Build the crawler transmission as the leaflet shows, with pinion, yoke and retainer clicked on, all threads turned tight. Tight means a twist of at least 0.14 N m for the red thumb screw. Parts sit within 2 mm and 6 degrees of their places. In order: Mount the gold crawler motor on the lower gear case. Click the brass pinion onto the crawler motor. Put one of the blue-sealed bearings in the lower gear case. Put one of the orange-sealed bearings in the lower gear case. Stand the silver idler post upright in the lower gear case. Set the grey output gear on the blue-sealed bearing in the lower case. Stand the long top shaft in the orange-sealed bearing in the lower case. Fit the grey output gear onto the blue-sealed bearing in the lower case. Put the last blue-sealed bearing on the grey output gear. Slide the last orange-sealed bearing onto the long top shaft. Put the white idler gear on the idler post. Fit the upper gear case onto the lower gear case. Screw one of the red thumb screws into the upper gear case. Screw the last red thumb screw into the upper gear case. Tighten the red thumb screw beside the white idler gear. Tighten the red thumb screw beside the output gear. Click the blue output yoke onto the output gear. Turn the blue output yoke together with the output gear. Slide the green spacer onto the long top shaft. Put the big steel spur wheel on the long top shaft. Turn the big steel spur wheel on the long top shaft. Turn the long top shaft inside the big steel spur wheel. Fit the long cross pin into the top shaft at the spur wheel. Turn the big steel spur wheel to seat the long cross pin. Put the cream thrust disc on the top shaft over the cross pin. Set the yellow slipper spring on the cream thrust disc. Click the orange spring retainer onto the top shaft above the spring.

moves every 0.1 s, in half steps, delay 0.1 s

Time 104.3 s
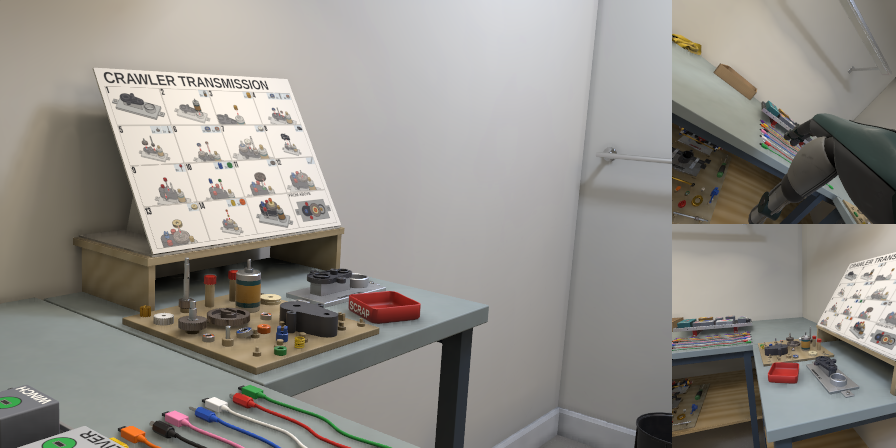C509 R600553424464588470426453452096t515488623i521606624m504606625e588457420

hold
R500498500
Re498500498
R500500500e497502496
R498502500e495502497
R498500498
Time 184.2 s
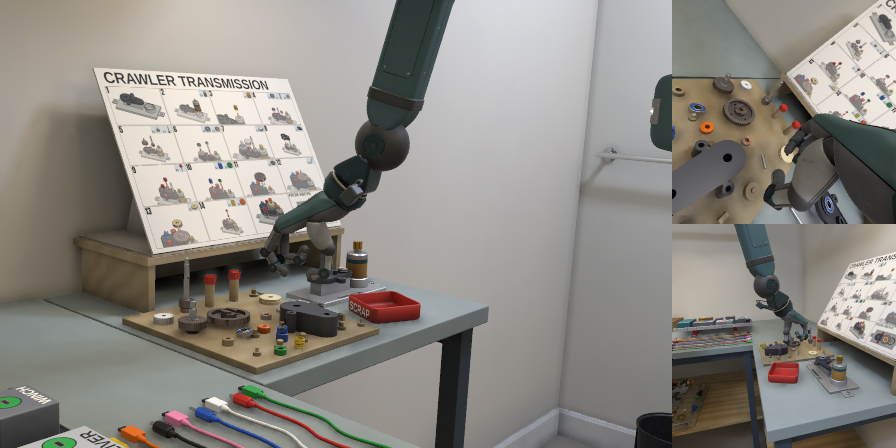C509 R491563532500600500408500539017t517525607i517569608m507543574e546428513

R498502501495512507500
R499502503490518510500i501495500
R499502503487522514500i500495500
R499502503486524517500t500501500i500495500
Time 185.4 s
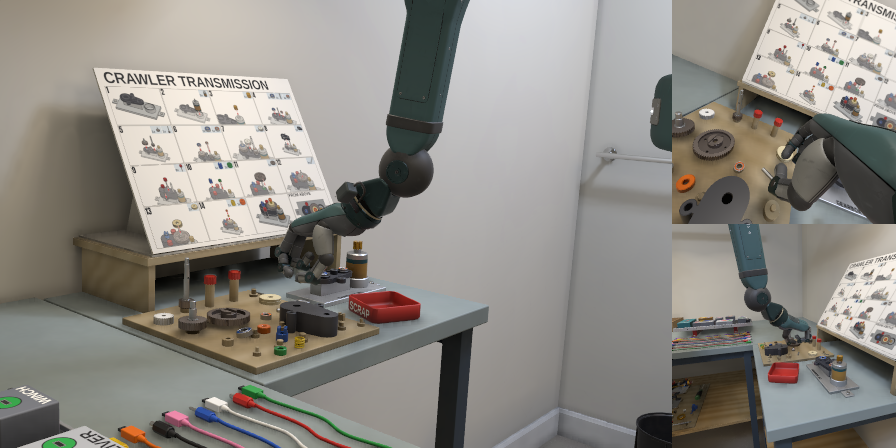C509 R489565532464591480436492577002t517534606i518559607m507543574e545435516

R501516502481522519500
R498520501484520517500
R498518501485516515500
R498516501489512513500
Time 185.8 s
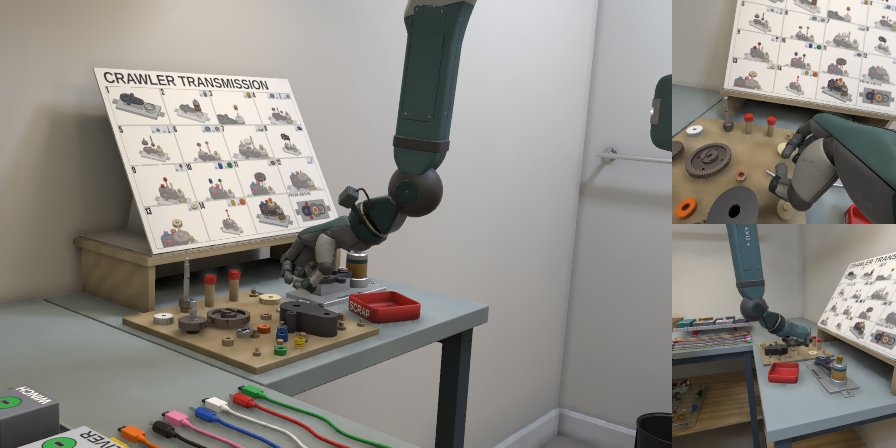C509 R488568533449583475449495586003t517534606i518560607m507543574e544441517

R501512502491508509500
R501508502494506506500
R501506502
hold
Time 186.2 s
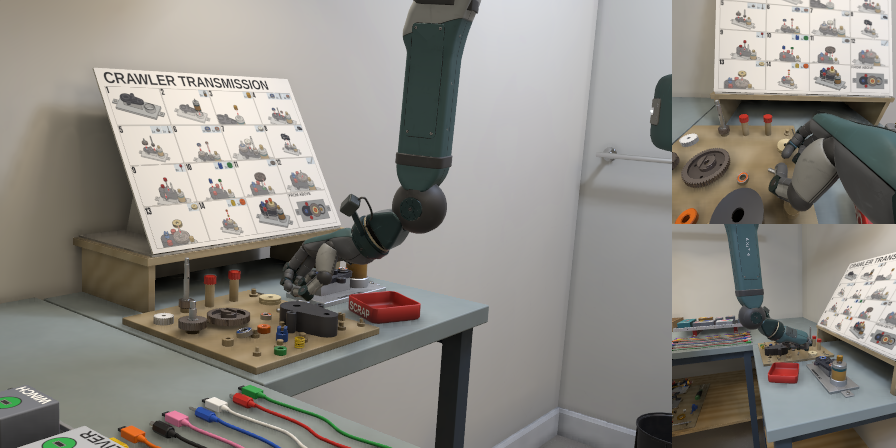C509 R487570533443578474455497589003t517534606i518560607m507543574e543445517

hold
hold
R500514500
R500526500
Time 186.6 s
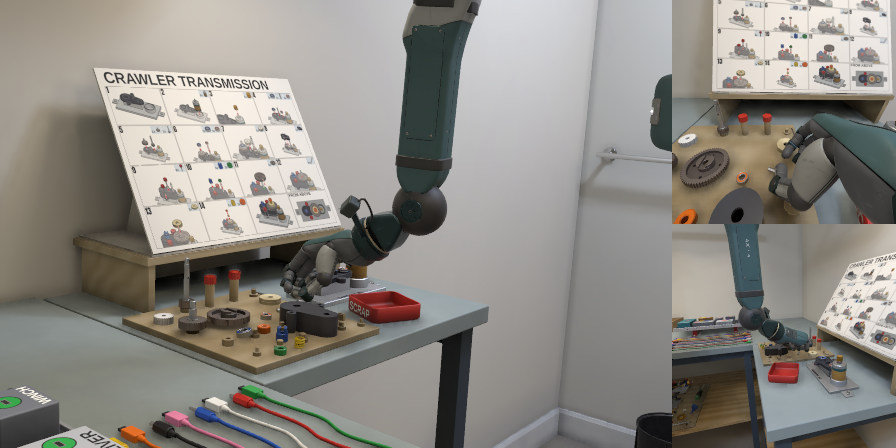C509 R487571533443578474455497589003t517534606i518560607m507543574e543445517

R500528500
R500520500499500503500
R502512499
R502504499500500500500
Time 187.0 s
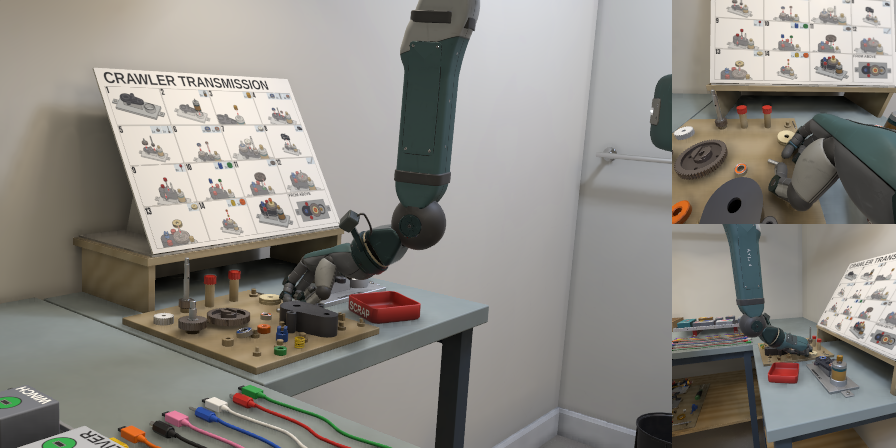C509 R487575533442577474455497589003t518534606i518560607m507543574e542450517

hold
R501502502
Rt499504500i500495500
hold
hold
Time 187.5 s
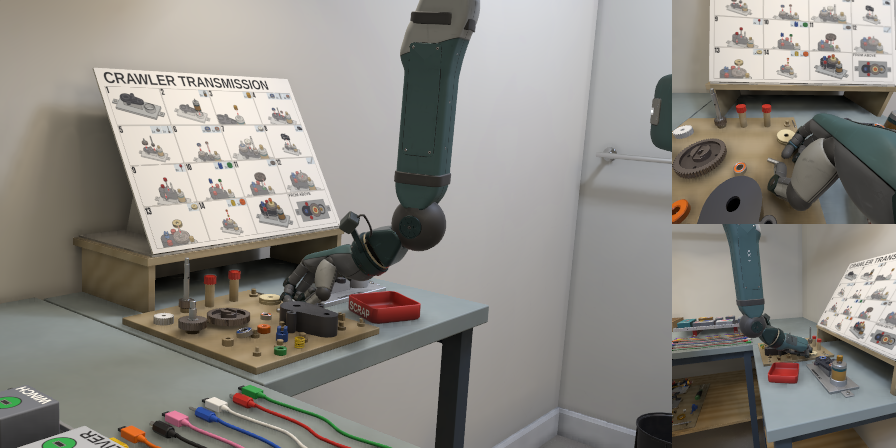C509 R487575533443578474455497589001t519535607i518558608m507543574e542450518

Ri501495500
R499500498t498502500
Rt498503500
Rt499500499i500499499
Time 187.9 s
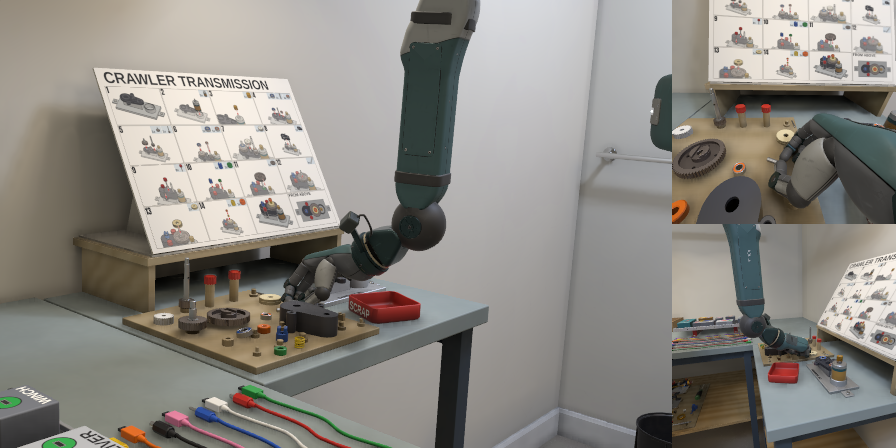C509 R487575533443578474455497589000t519537607i519553608m507543574e542450518

Rt499502497i500497498m500500498
Rt499505496i501495497m500500497
Ri501496497m500500497
Rt499506497i501494497m500500497
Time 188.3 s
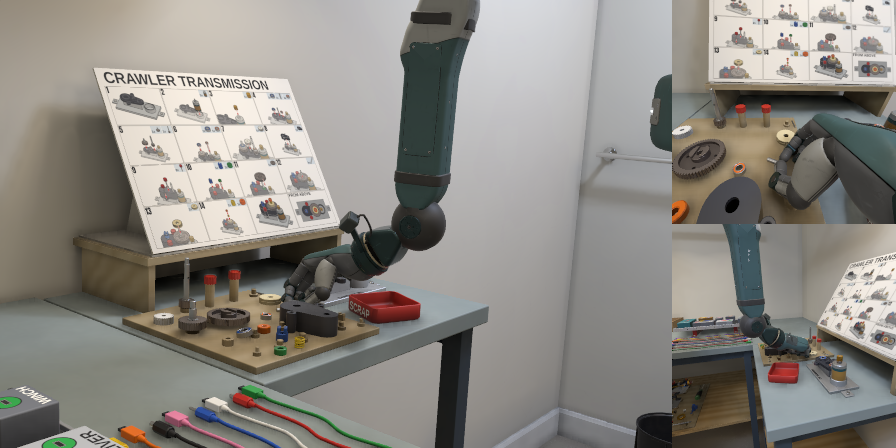C509 R487575533443578474455497589000t519537606i519553608m507544572e542450518

Rm500500497
Rm500500497
Rm500500497
hold
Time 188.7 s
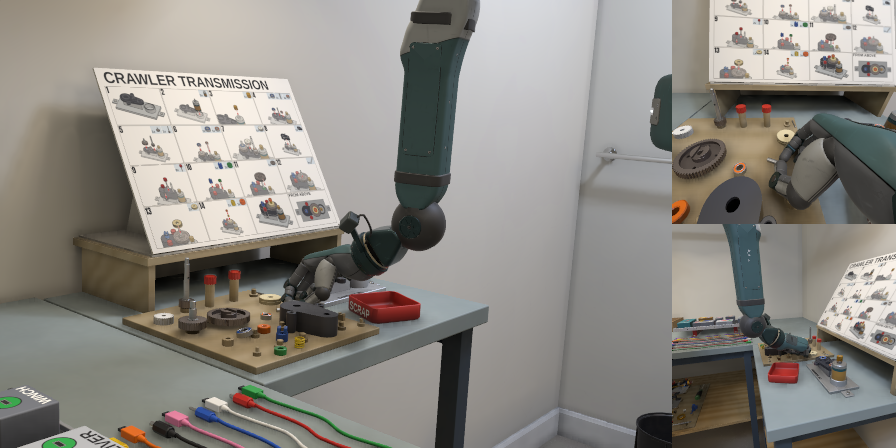C509 R487575533443578474455497589000t519537606i519553608m507544567e542450518

Rm500500497
hold
Rm500500497
hold
R502498499
R502492499m500501499
R500484500
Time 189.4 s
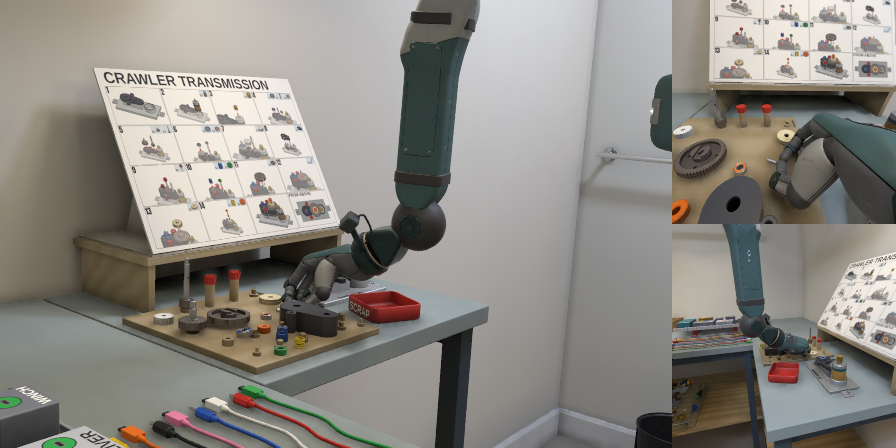C509 R488575533443578474455497589000t519537606i519553608m507544563e542449518

R500478500i501495497
R500476500t500503498i500497498
R500478500t500503499m500500502
R498484501m500500503
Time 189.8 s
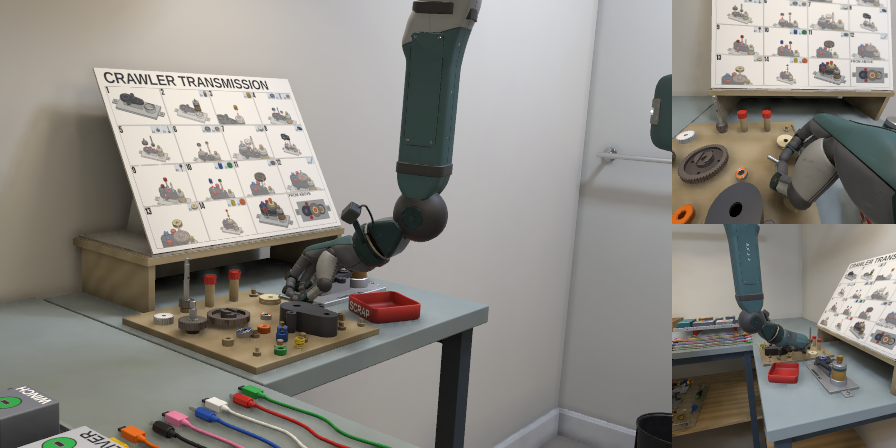C509 R488571533443578474455497589000t518537606i519553608m507545563e543445517

R500492500t501503499
R500496500m500500502
hold
hold
